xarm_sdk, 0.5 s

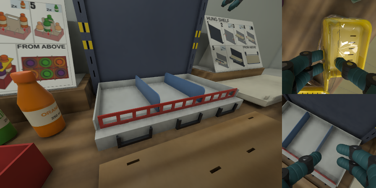R 433 -370 291, 46 32 -83, 57 -82 0, 23, tips 0 -20 145, 12 19 146, -12 20 146. L 271 629 113, -12 -7 -99, -86 -48 14, 14, tips 0 17 145, 12 -15 147, -12 -14 147. Base. Head -19 26. Camera 189 -29 173, 85 -29 -44, -32 -95 0
right.set_servo_cartesian([433.4, -369.7, 291.1, 179.9, -34.3, 34.9])
right.set_gripper_position(154)
right.move_thumb(0.0, -20.4, 144.9)
right.move_index(11.5, 19.5, 146.4)
right.move_middle(-11.5, 19.7, 146.3)
left.set_servo_cartesian([271.3, 628.9, 113.1, 172.1, -0.1, -60.8])
left.set_gripper_position(97)
left.move_thumb(0.0, 16.9, 145.5)
left.move_index(11.5, -15.0, 146.6)
left.move_middle(-11.5, -14.1, 147.0)
base.move(0.0, 0.0, 0.0)
head.move(-18.6, 26.1)

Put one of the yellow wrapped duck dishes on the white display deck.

right.set_servo_cartesian([433.4, -369.7, 291.0, 179.9, -34.3, 34.9])
right.set_gripper_position(157)
right.move_thumb(0.0, -21.0, 144.8)
right.move_index(11.5, 20.0, 146.4)
right.move_middle(-11.5, 19.8, 146.3)
left.set_servo_cartesian([271.0, 629.0, 130.7, 171.9, -0.1, -60.8])
left.set_gripper_position(1)
left.move_thumb(0.0, 5.4, 141.3)
left.move_index(11.5, -7.0, 143.7)
left.move_middle(-11.5, -3.3, 143.0)
base.move(0.0, 0.1, 0.0)
